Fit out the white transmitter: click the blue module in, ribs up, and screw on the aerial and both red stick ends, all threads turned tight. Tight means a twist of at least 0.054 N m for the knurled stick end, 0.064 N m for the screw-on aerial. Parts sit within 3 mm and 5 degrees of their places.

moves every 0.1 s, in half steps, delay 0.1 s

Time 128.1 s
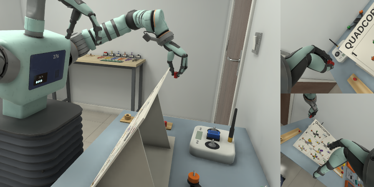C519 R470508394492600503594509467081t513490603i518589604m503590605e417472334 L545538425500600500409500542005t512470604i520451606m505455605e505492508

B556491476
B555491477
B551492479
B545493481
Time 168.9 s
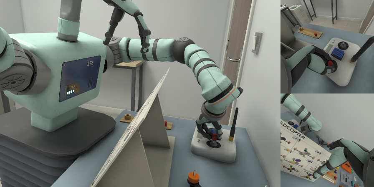C519 R495508367492600504590509457081t513490603i518589604m503590605e436472314 L565580396552585506559469425017t513476604i520446605m506446606e543518443

Lt500496500i500504500m500506500
Lt500501500i500504500m500506500
Li500504500m500501499
Li500505500
Li500505500
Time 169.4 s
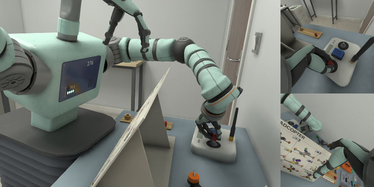C519 R494508367492600504590509457081t513490603i518589604m503590605e436472314 L565580396552585506559469425012t512476605i520451605m506450606e543518443

Lt500499500i500503500
Lt501489497i499504498m499506498
Lt502481494i498507496m499509496
L500496502t502484495
L500496502500504500500t502482494i498508497m500510496
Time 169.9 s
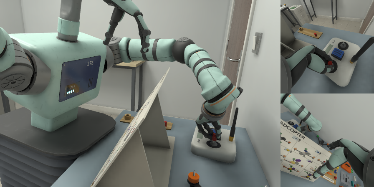C519 R495508367492600504590509457081t513490603i518589604m503590605e436472314 L565580396552585506559469425009t512473604i520454605m505450605e543518443

L498498504500520500500
L498498506498538500500t502483494
L500498506498554500500
L499498508500562500500t501481492i498508496m499510495
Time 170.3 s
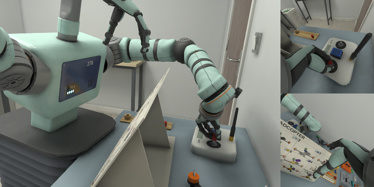C519 R494508367492600504590509457081t513490603i518589604m503590605e436472314 L565580396551585492537469413009t514473604i520454605m506451605e546520448

L499498508500556498500t500482494m499509496
L502498506500546498500t498482493i499507497
L500496502500528500500t497480492
Lt497477491i499508497m499508497
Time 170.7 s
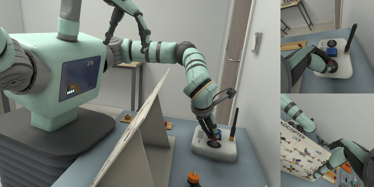C519 R495508367492600504590509457081t513490603i518589604m503590605e436472314 L566580397546586476506470405009t515474605i520454604m505452604e548523455

Lt498479492i499507498
Lt497481493i499506498m500507497
L498498502t498485495i499505498m500505498
L498498502498496498500t499495498i499502499m500502499
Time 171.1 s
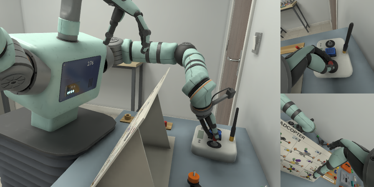C519 R495508367492600504590509457081t513490603i518589604m503590605e436472314 L566580397545586476506470405009t514474605i520454605m505452604e548523455

L498498500498492498500t500501500i500499500m500499500
L498496500500488500500t500501500i500498500m500498500
L498496500500484500500t500501500i500498500m500497500
L498496500498476500500t500502500i500498500
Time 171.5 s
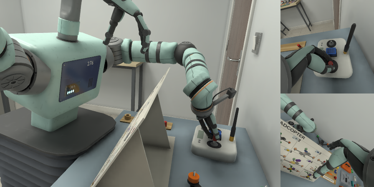C519 R495508367492600504590509457081t513490603i518589604m503590605e436472314 L566580397548585480514470406012t514476605i520452605m505451604e547522453

L498496498498468500500t500504500i500493500m500495501
L498496496500454500500t499503500m500495501
L498496496500442500500t499500500i500494501
L498496496500448500500
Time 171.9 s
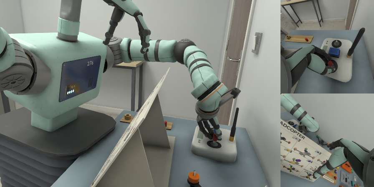C519 R494508367492600504590509457081t513490603i518589604m503590605e436472314 L566580396552585497545469416021t513479605i520446605m505445605e545519446

L498496496500464500500m500499500
L500496500500482500500
L500496502500494500500
hold
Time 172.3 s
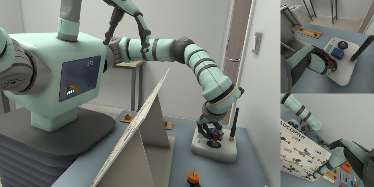C519 R494508367492600504590509457081t513490603i518589604m503590605e436472314 L566580396552585506559470425021t513478605i520444606m505444605e543518442

hold
L498496504
L500496504t500496499i500505499m500502500
Lt500494499i500507499m500504500
Lt500494500i500506500
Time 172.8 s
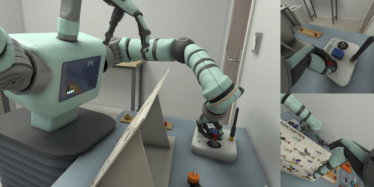C519 R494508367492600504590509457081t513490603i518589604m503590605e436472314 L566580396552585506559469425018t513476604i520446605m505445605e543518442

Li500505500m500504500
Lt499502500i500505500m500504500
Li500506500m501500500
Lt500494498i499502499m500502499
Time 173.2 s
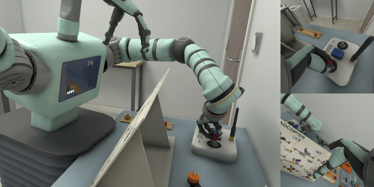C519 R494508367492600504590509457081t513490603i518589604m503590605e436472314 L566580396552585506559470425011t513474605i520452606m505449606e543518442

Lt501483495i498506497m500506497
Lt503475491i497510495m499511495
L498498502t502481493i498509496m500509496
L498498502498504500500t502482494
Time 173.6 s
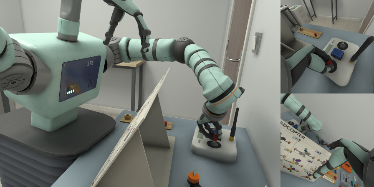C519 R495508367492600504590509457081t513490603i518589604m503590605e436472314 L566580396552585506559470425008t513472604i520453605m505449605e543518442

L498498504498518500500t502480492i498509496m500510495
L498498506500536498500t501482493i498508496m499509496
L498500506500550498500i499508497
L500500506500558500500t501480493
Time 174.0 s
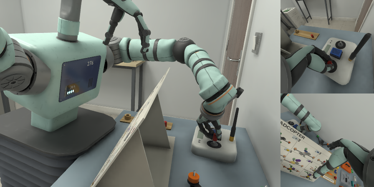C519 R495508367492600504590509457081t513490603i518589604m503590605e436472314 L566580396552585496544469415007t514472604i519454605m505450604e545519447

L500498506500556500500t500478491i499509496m500509496
L500498504500544500500t499475489i498509496m500510496
L500498504500526500500t498474488
Lt497476490i497508497m500509497
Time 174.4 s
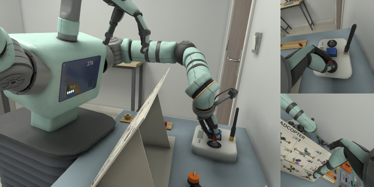C519 R494508367492600504590509457081t513490603i518589604m503590605e436472314 L566580396547586478511470405007t517472605i521455604m505450603e547522454

Lt497474488i497509496m500510497
Li497510496
Lt498481492i498508497m500507497
L500498500498496498500t499493498i500503499m500502499
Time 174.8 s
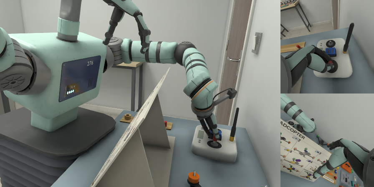C519 R494508367492600504590509457081t513490603i518589604m503590605e436472314 L566580397546586478510470405006t515471604i519454605m505451604e548522454

L500498500498492498500t500500499i501500500m500499500
L498498500498488500500t500501500i500499500
L498498500498484500500t500502500i500498500m500498500
L498496500500478500500t500502500i500497500m500497500
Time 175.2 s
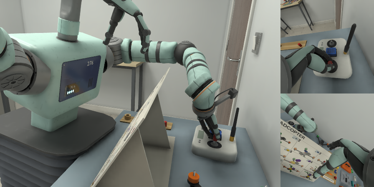C519 R495508367492600504590509457081t513490603i518589604m503590605e436472314 L566581396548585481518469407010t515473604i520452605m505450604e547521452

L496496500500470500500t500505500i500493500m500494500
L496496498500456500500t499504500i500493500m500495501
L498494498500446498500t498503500m500497501
L498494498500452498500t498501500i500497500m500499501
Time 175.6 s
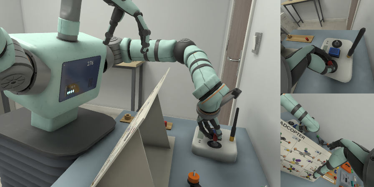C519 R494508367492600504590509457081t513490603i518589604m503590605e436472314 L566580396553585500550469419020t514478604i520445605m505444604e544518445

L498496498498466500500
L498496500498482500500
hold
hold
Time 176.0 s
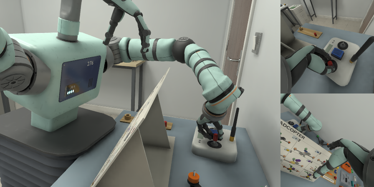C519 R495508367492600504590509457081t513490603i518589604m503590605e436472314 L566580396552585506559469426021t513478604i520444605m505444605e543518442

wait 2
L500498502t500497500i500501500m500502500
Lt500494500i500504500m500504500
Lm500504500
Lt500495500i500504500m500504500
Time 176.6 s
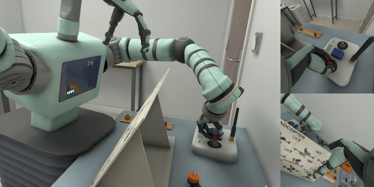C519 R495508367492600504590509457081t513490603i518589604m503590605e436472314 L566580396552585506559469425014t513474605i520447605m505447605e543518443

Lt500501500i500504500m500504500
Li500504500m500504500
Li500504500m500499500
Li500504500
Lt500499500i500504500
